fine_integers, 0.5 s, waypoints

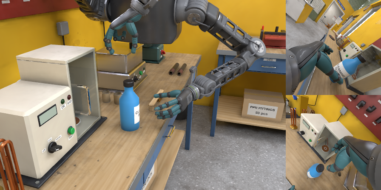R 453 64 1164, 0 0 -100, 32 -95 0, 57, tips 15 10 124, 23 83 126, 6 83 126, -10 40 66. L 413 178 961, 31 -93 -19, -95 -32 3, 96, tips 15 13 123, 21 -105 124, 4 -106 125, -13 -107 122. Base. Camera 1252 409 1373, -87 -30 -40, -32 95 -1
45342,6381,116403,30996,5044,-80,5750,1468,1048,12437,2331,8314,12570,594,8282,12573,-981,4023,6569,41277,17818,96122,16125,-11272,12984,9600,1539,1255,12288,2112,-10540,12433,392,-10581,12538,-1253,-10663,12172,0,0,0

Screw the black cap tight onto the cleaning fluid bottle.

done
